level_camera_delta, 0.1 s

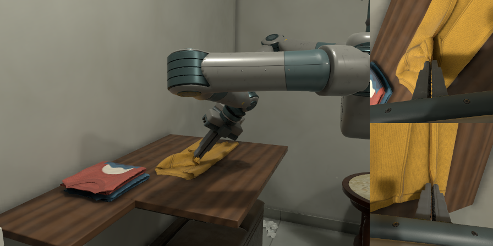R 105 379 1454, -51 82 25, -74 -57 36, 4. L 44 357 1169, -55 79 26, 83 48 30, 4. Base. Camera 403, 0 21 98, 100 1 0

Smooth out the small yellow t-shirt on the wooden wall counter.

R500500500500500500499 L506504508508489497499 B500500500
